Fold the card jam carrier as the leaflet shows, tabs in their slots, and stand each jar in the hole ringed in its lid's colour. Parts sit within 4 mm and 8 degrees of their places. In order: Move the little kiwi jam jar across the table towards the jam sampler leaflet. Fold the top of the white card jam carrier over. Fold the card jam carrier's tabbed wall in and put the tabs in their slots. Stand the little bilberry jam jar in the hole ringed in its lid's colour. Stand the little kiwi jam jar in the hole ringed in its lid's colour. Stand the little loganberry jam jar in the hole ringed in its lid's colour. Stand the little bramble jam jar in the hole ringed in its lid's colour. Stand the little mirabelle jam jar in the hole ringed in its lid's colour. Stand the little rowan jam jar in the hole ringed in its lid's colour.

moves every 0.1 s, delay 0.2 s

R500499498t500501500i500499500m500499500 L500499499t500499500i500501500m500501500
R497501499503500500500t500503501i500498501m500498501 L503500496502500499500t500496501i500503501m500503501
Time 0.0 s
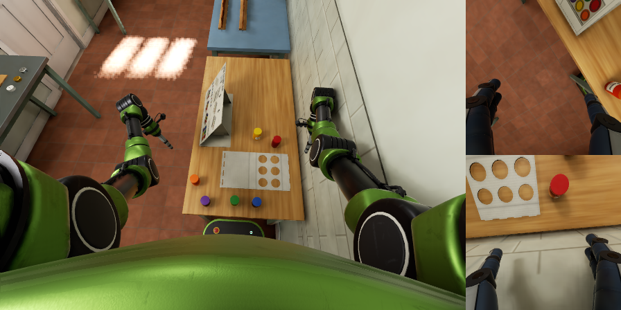C566 R594712368500600500505500600126t500425646i512574647m488574647e575627306 L410712368500599513573509432126t500575645i512426647m488426647e429640294

R492503499507500500500t500509503i500493502m500493502 L508503492506501497500t500485505i500512504m500512504
R484506496512501500500t500504500i500496500m500496500 L515507484511501495500t500495500i500505500m500505500
R476507492516503500500t500503499 L523511477515502493500t500497499i500504499m500504499
R468507487518507502500t500500498i500499498m500499498 L532513468517503491500t500496497i500506498m500506498
R464507483519511504500t500502499i500498499m500498499 L541515461518503490500t500492499i500508499m500508499
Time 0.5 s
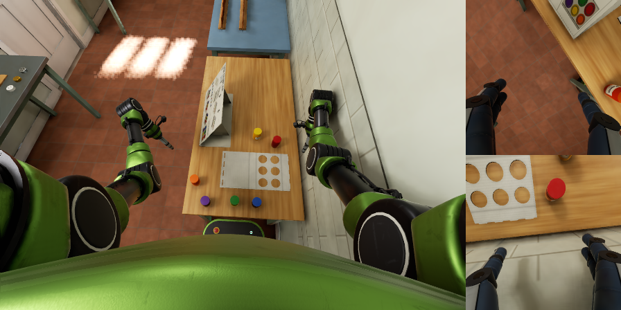C566 R591713368500600508506492599120t500432647i512568648m488568648e573631301 L413714366503598520573511432115t500566648i512434649m488434649e431642289

R463507480517515506500t500504499i500496499m500496499 L548515456515503490500t500491499i500509499m500509499
R464506479513518509500t500504500i500495500m500495500 L553513453511503491500t500492501i500506501m500506501
R467505478509521511500t500505500i500495500m500495500 L555511453506503493500t500498500i500502500m500502500
R470504478506522512500t500502500i500499500m500499500 L556510452503503494500t500494500i500505500m500505500
R471503477504522513500t500512502i500492502m500492502 L556509452501503494500t500485500i500512500m500512500
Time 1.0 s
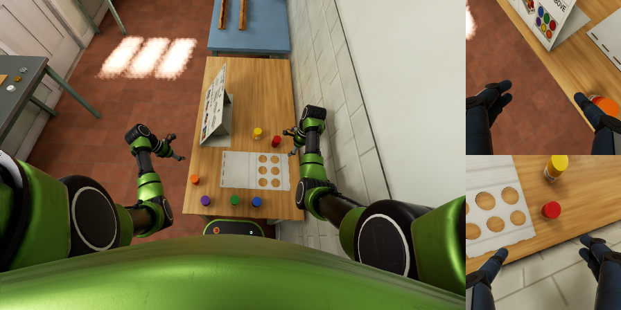C566 R579716364498596529521472593112t500435645i512564647m488564647e566646280 L429719353515591538572516432098t500558646i512443647m488443647e441652265

R471503476503522513500t500504500i500496500m500496500 L556508451500504494500t500499500i500500499m500500499
R471502476503522513500t500504500i500496500m500496500 L556508451499504494500t500490500i500508500m500508500
R471503475503522513500t500501499i500498499m500498499 L556508451499503494500t500504499i500499499m500499499
R472502476503522514500t500503499i500497499m500497499 L555508451500503494500
R472503476504522514500t500504500i500496500m500496500 L555509451500503494500t500503499i500499500m500499500
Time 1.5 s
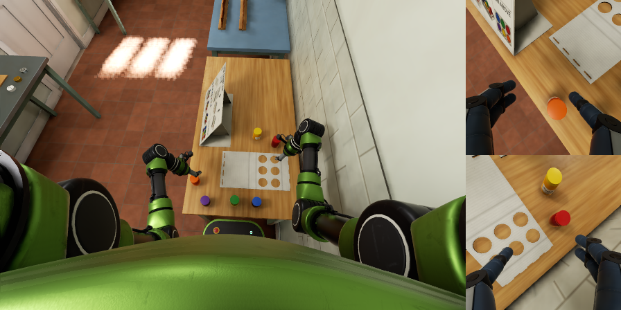C566 R565718354493592538557473578098t500442646i512557647m488557647e562651264 L454723332525589539570511429080t500548646i512450647m488450647e449654243

R472503477504522513500t500504500i500495500m500495500 L555508452500503494500
R471503477503522513500t500508501i500493501m500493501 L555509452500503494500i500501500m500501500
R471502476503522513500t500517500i500487501m500487501 L555508451500504494500t500497500i500503500m500503500
R471502476503522513500t500503500i500497500m500497500 L555509451499504494500t500493500i500506500m500506500
R471502477504522513500t500510499i500491500m500491500 L554508453499503494500t500496500i500503500m500503500
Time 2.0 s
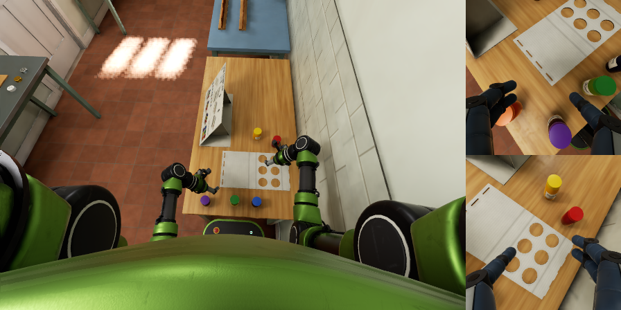C566 R553719345489589544582483555084t500450646i512551647m488551647e559654248 L477727314533587537568506427082t500550645i512451647m488451647e449651225

R473502478504521512500t500496499i500500499m500500499 L551508455500503494500t500499500i500501500m500501500
R476502480503519511500i500500499m500500499 L544507461500503495500t500502500
R480502482503516510500t500495500 L535505468500502496500
R486502488502511507500i500502500m500502500 L524504478500502497500
R492501493 L514502488
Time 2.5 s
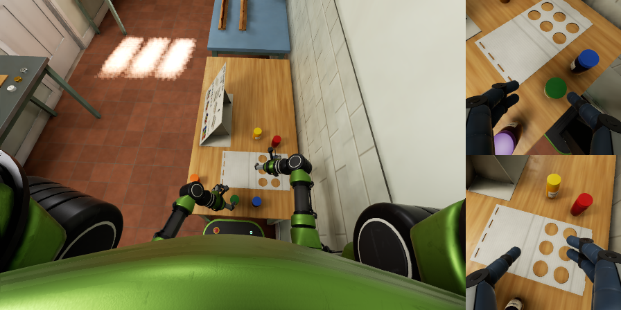C566 R543720337489585551596495528073t500455645i512545647m488545647e557653231 L497730296540585536565502424075t500546645i512454647m488454647e437648217

hold
R499500498
R500500499
hold
L500502500t500499500i500501500m500501500
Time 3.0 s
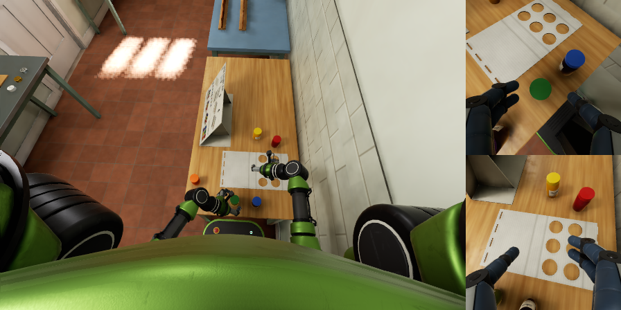C566 R540720335489584553598500521076t500453646i512546647m488546647e557652225 L502731292542584535564501423076t500547645i512454647m488454647e431647217

L501509502t500494500i500504500m500504500
L503518503t500496500
L504525505499499500500t500494500i500505500m500505500
L505529505t500488499i500510500m500510500
L505529506t500496500i500503500m500503500
L504526505t500501500
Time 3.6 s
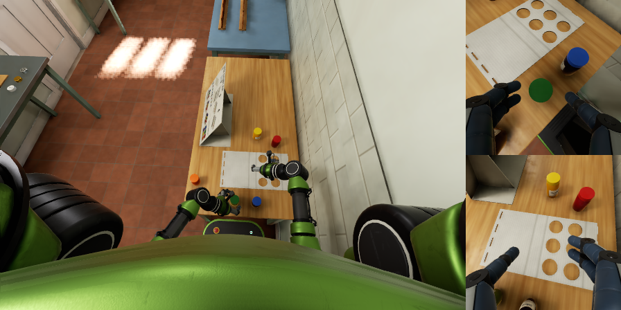C566 R540720335489584553598500521076t500453646i512546647m488546647e557652225 L503735293542584535564500423068t500543645i512458647m488458647e433648220

L502517503
Li500498500m500498500
hold
Lt500495500i500505500m500505500
Lt500488500i500512500m500512500
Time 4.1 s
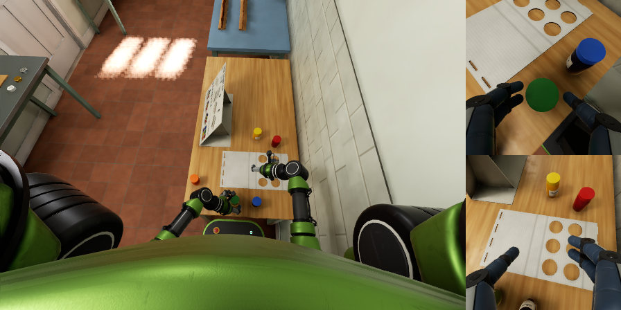C566 R540720335489584553598500521076t500453646i512546647m488546647e557652225 L504745295542584534564500423062t500540645i512461646m488461646e435650226

Lt500488500i500512500m500512500
Lt500492500i500507500m500507500
Lt500495499i500504499m500504499
Lt500489497i500508498m500509498
Lt500481494i500514496m500515496
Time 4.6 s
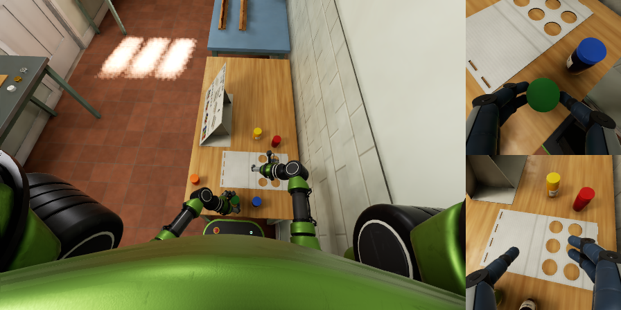C566 R540720335489584553598500521076t500453646i512546647m488546647e557652225 L504745295542584535564500423042t500530645i512470647m488470647e436650226

Lt500481493i500515496m500515496
Lt500480493i500517495m500518495
hold
Lt500481494
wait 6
L499490500500499499500
L497481504500498499500
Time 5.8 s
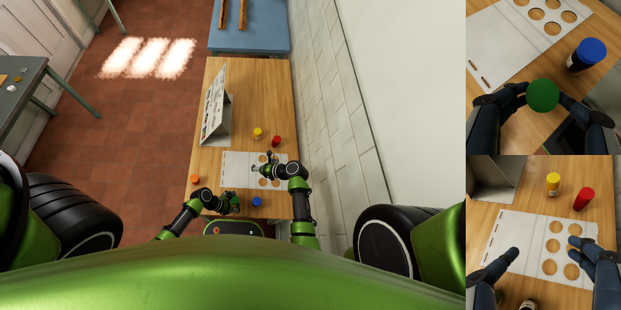C566 R540720335489584553598500521076t500453646i512546647m488546647e557652225 L504745295542584535564500423039t500527644i512471646m488471646e436650226

L489477514500494500500
L481478527500490501500
L471484539500485501500
L465490548500482501500
L462494553501480501500
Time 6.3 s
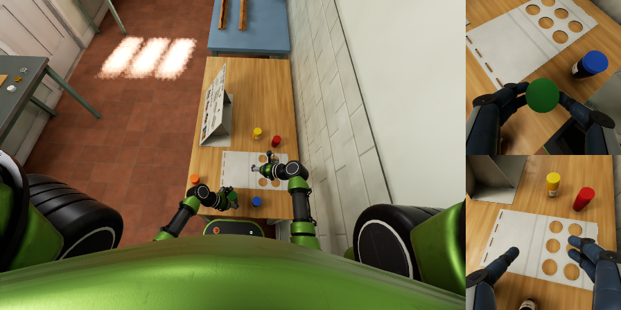C566 R540720335489584553598500521076t500453646i512546647m488546647e557652225 L500738300539584537570499428039t500527644i512471646m488471646e436650223

L460496556501479502500
L459497556500479502500
L459497556500479502500
L459497556500479502500
L460497556501479502500
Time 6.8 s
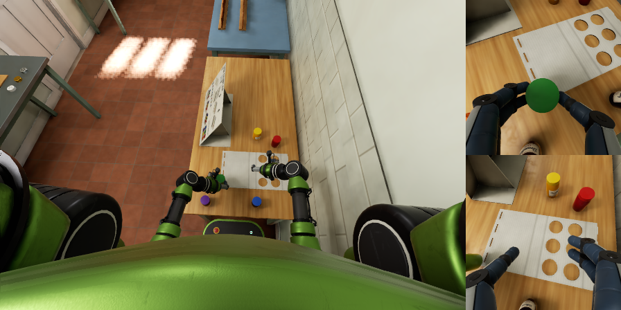C566 R540720335489584553598500521076t500453646i512546647m488546647e557652225 L485736322527585546586500450039t500527644i512471646m488471646e445651227

L460497556501479502500
L460498555500479502500
L463500551500481502500
L469504543500484501500
L479510529501489501500
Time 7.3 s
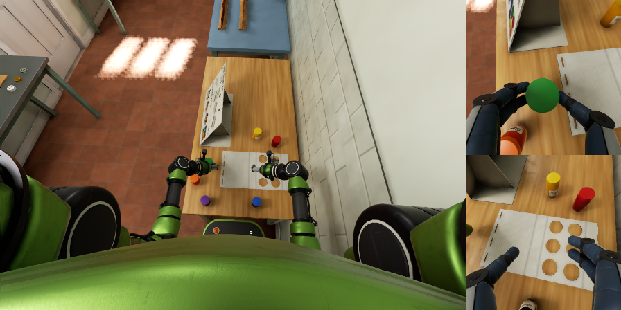C566 R540720335489584553598500521076t500453646i512546647m488546647e557652225 L468736345511585552597502476039t500527644i512471646m488471646e448654240

L488514516501493501500
L495512505
hold
L500502499
L500500499500500500500
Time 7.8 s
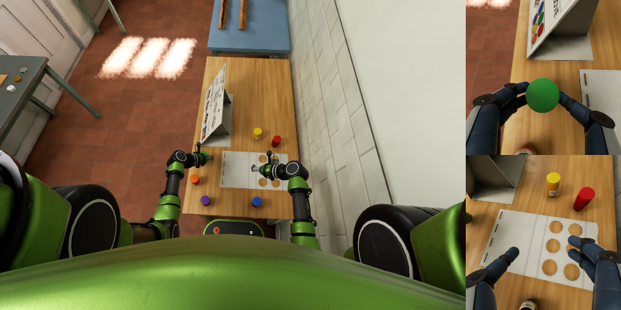C566 R540720334489584553598500521076t500453646i512546647m488546647e557652225 L461740355503585553599503489039t500527644i512471646m488471646e448654250

hold
hold
L500500499
L500501499
L500503499
L500504499
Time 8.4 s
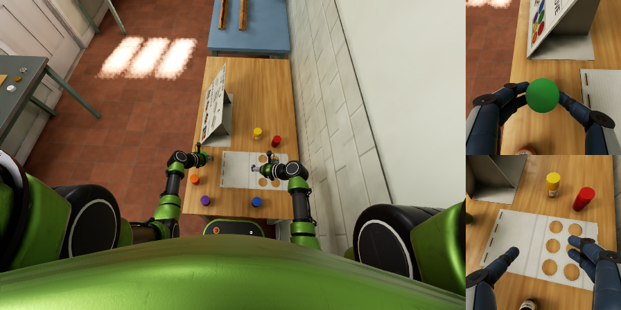C566 R540720334489584553598500521076t500453646i512546647m488546647e557652225 L461741355503585553599503489039t500527644i512471646m488471646e448654250

L500505499
L500505499
L500505499
L500505499
L500505499
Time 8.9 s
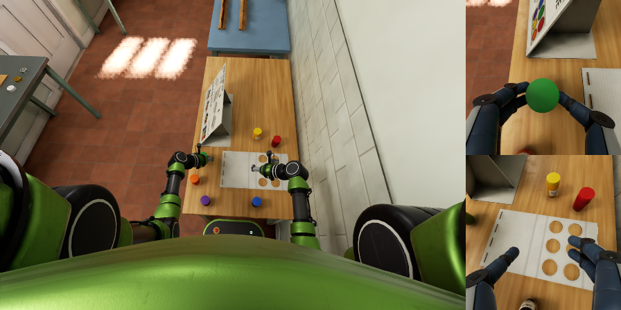C566 R540720335489584553598500521076t500453646i512546647m488546647e557652225 L461743355503585553599503489039t500527644i512471646m488471646e448654251

L500505499
L500504499
hold
L500499499
hold
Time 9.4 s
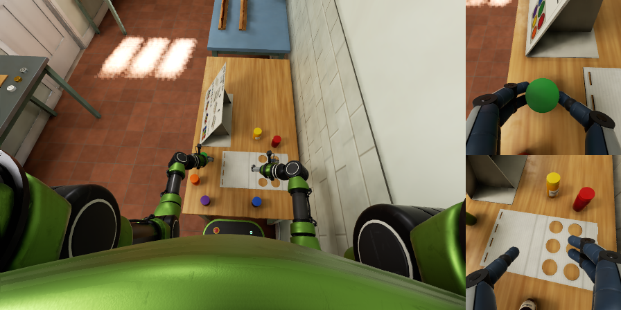C566 R540720335489584553598500521076t500453646i512546647m488546647e557652225 L461745355503585553599503489039t500527644i512471646m488471646e448654253

L500499499
hold
hold
hold
Lt500487497i500513497m500514497
Lt500496499i500504499m500504499
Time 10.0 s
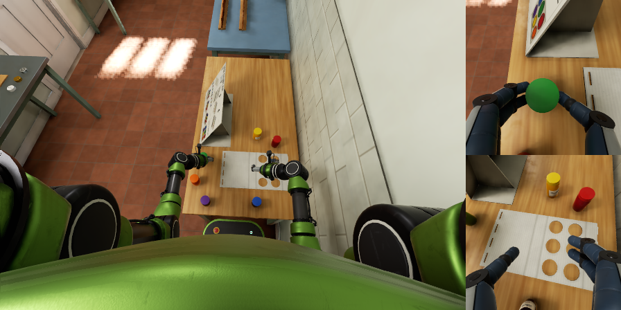C566 R540720335489584553598500521076t500453646i512546647m488546647e557652225 L461745355503585553599503489039t500527644i512471646m488471646e448654253

Lt500501500i500499500m500499500
Lt500502500i500497500m500497500
Lt500503500i500496500m500496500
Lt500505500i500496500m500496500
Lt500508500i500493500m500494500
Lt500507501i500495500m500496500
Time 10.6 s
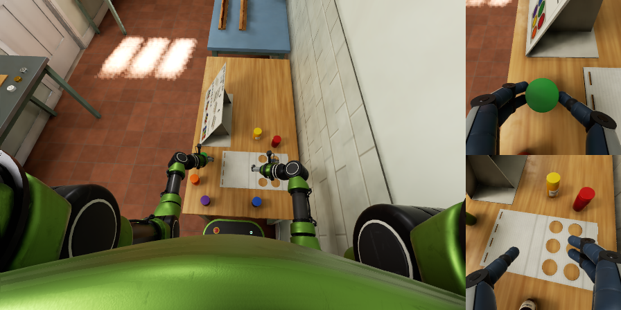C566 R540720335489584553598500521076t500453646i512546647m488546647e557652225 L461745355503585553599503489044t500530644i512468646m488468646e448654253

Li500497500
hold
L500498499
L500490499
R498499499501499500500t500499500i500501500m500501500 L498480500499499500500t500503500i500497500m500497500
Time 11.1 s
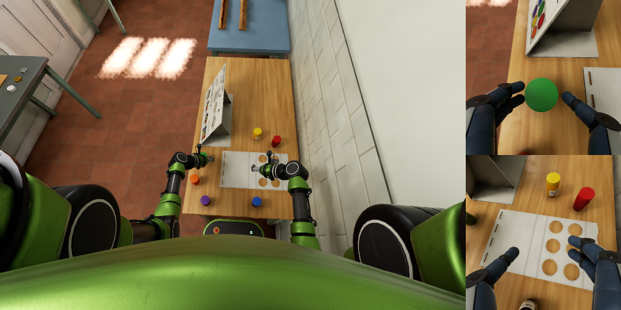C566 R540720335489584553598500521076t500453646i512546647m488546647e557652225 L461745355503585553599503489057t500538645i512463646m488463646e448654253

R492495500502496500500 L493467505498498499500
R485491502504493500500t500497500i500503500m500503500 L485458511496496499500t500505500i500495500m500495500
R475486504506488500500 L475454519493493498500t500506500i500494500m500494500
R467482506508484500500t500495500i500505500m500505500 L467453525490490498500
R461479507510481500500 L462453530488489498500t500508500i500492500m500492500
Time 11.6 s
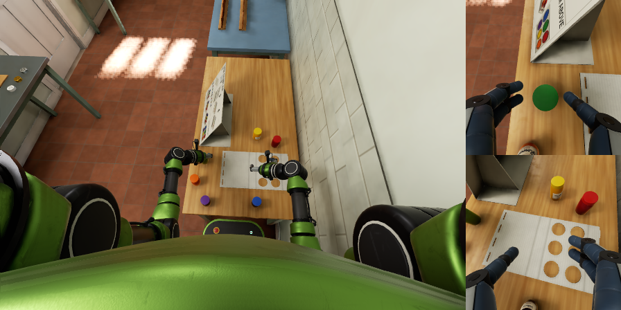C566 R538719335487583554597499524078t500452646i512547647m488547647e557652225 L459736357503586551600502491063t500541645i512461646m488461646e448654251

R458477507511480500500t500495500i500505500m500505500 L460454531487488498500t500504500i500496500m500496500
R456476507512479500500 L459454532487488498500t500509500i500491500m500490500
R455475507512478501500t500495500i500505500m500505500 L459454531487488498500t500504500i500496500m500496500
R455475507512478501500 L459453531487488498500t500511500i500489500m500489500
R455475508512478501500t500495500i500505500m500505500 L459453531487488498500t500504500i500496500m500496500
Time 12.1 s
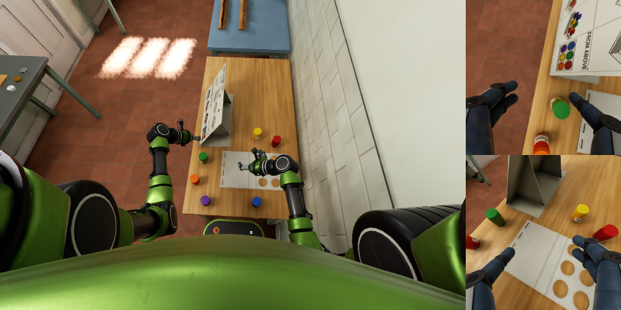C566 R521710338472574560587493549091t500446646i512553647m488553647e560653228 L443716369499593536600499507083t500551646i512451646m488450647e445653262

R455475508511478500500 L459454532487488497500t500511500i500489500m500489500
R455475508511478500500t500495500i500505500m500505500 L459454532487488497500t500504500i500496500m500496500
R455475508511478500500 L459454532487488498500t500511500i500488500m500488500
R455475508512479501500t500495500i500505500m500505500 L460454531488488498500t500504500i500495500m500496500
R456475508512479501500 L462456528489489498500t500511500i500489500m500489500
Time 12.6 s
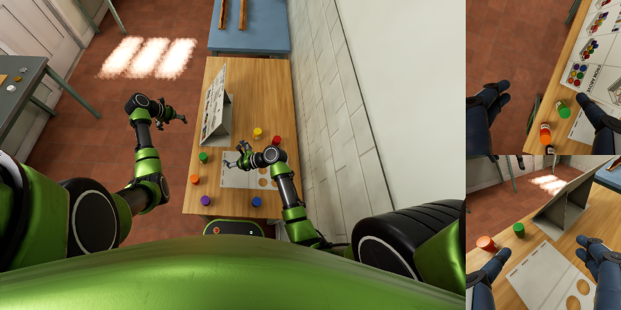C566 R504701341455565560570484570102t500440646i512559647m488559647e560654236 L428700380498598520597497522103t500561646i512440647m488440647e437647283

R456475508512478501500t500495500i500505500m500505500 L466460525490490498500t500505500i500496500m500496500
R456475509512478500500t500497500 L472467520491492499500t500508500i500492500m500492500
R456475509511478500500t500496500i500505500m500505500 L479475516493493499500
R456475509511478500500t500497500 L488484509
R456475509511478500500t500495500i500504500m500504500
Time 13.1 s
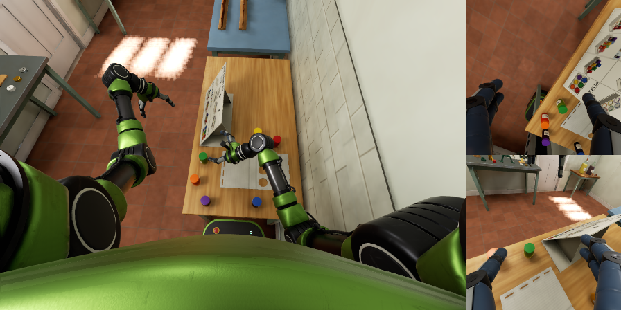C566 R483690345435555553544470585116t500433646i512566647m488566647e557654247 L412683392500600503593499538126t500573646i512428647m488428647e428634302

R456475508512478500500t500497500
R456474508512479501500t500496500i500504500m500504500
R458475508511480501500
R462477508510481500500t500497500i500503500m500503500
R468481506508484500500
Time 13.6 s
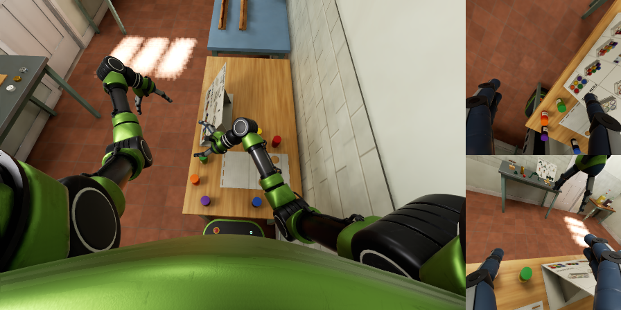C566 R465680349421547539518456588126t500427646i512572647m488572647e550651262 L410680393500600500591500541126t500575646i512426647m488426647e425631306

R476486505506488500500
R485491502504493500500
hold
hold
hold
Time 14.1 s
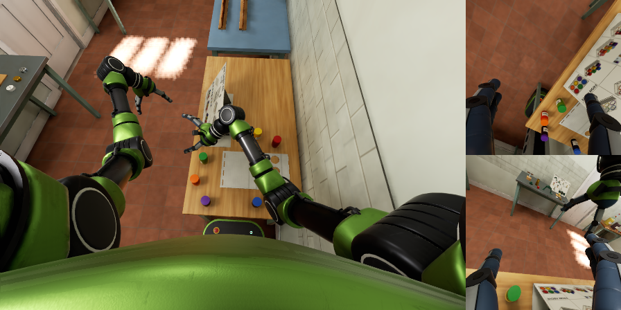C566 R454674351415544529502448586126t500425645i512574647m488574647e542647273 L410680393500600500591500541126t500575646i512426647m488426647e426631305

hold
hold
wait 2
R502498498
hold
hold
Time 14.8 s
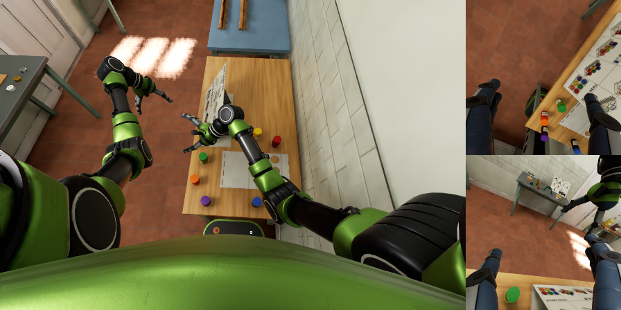C566 R453674351415544529502448585126t500425646i512574647m488574647e542647274 L410680393500600500591500541126t500575646i512426647m488426647e426631305

hold
L502499499
B497502498
B489508493
R501499498 B478517487
B467525481
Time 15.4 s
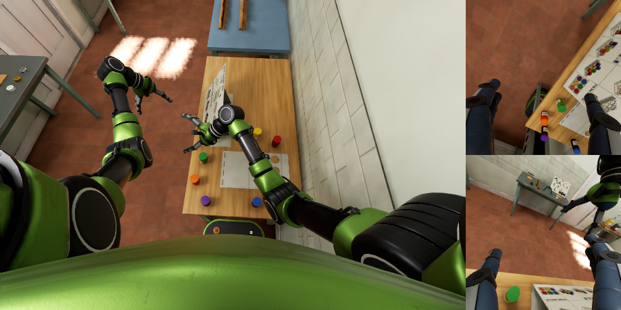C566 R453673351415544529502448585126t500425646i512574647m488574647e542647273 L410680393500600500591500541126t500575646i512426647m488426647e426631305

B459531476
B454535472
B452537471
B453537471
B457534473
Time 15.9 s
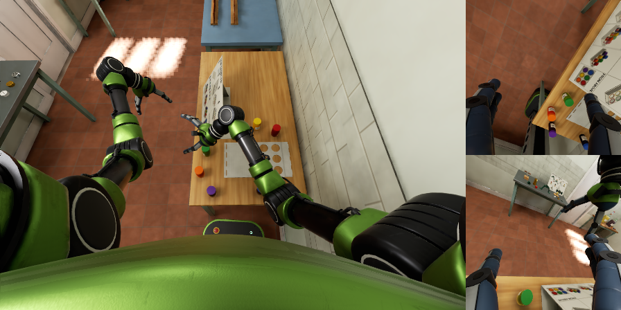C566 R453673350415544529502447585126t500425646i512574647m488574647e542647273 L410679393500600500591500541126t500575646i512426647m488426647e425631305

B463529477
B471522482
B481514488
B491506494
B498503496
